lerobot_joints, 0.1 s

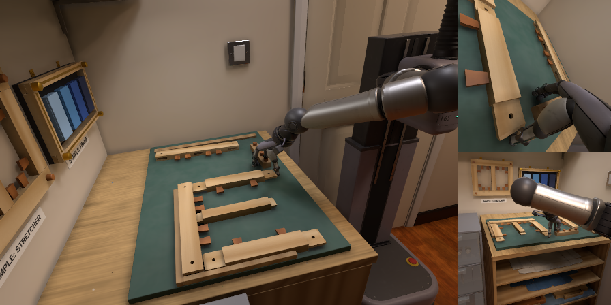R joints 107 21 -81 120 74 -33 13, 48 -549 26, 0 0 -100, -83 -55 0, 72, tips 12 -3 105, 20 82 106, 6 80 104, -8 34 55. Torso joints 717. Base. Camera 704 -764 449, -87 14 -46, 19 98 -8
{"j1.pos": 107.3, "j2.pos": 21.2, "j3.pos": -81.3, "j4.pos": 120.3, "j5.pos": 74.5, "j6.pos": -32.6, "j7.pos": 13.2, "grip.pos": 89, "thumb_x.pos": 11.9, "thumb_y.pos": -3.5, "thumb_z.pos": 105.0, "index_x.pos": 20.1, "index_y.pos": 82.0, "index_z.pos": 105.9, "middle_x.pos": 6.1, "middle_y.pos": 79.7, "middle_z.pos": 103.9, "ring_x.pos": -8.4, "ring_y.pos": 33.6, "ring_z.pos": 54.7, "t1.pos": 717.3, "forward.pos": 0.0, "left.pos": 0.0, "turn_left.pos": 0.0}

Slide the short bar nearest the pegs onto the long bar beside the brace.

{"j1.pos": 103.3, "j2.pos": 23.7, "j3.pos": -79.9, "j4.pos": 115.8, "j5.pos": 70.9, "j6.pos": -38.2, "j7.pos": 24.3, "grip.pos": 42, "thumb_x.pos": 13.3, "thumb_y.pos": 25.0, "thumb_z.pos": 105.9, "index_x.pos": 19.2, "index_y.pos": 67.5, "index_z.pos": 106.8, "middle_x.pos": 5.1, "middle_y.pos": 66.2, "middle_z.pos": 104.5, "ring_x.pos": -8.5, "ring_y.pos": 33.7, "ring_z.pos": 52.9, "t1.pos": 715.6, "forward.pos": -0.1, "left.pos": -0.2, "turn_left.pos": 0.0}
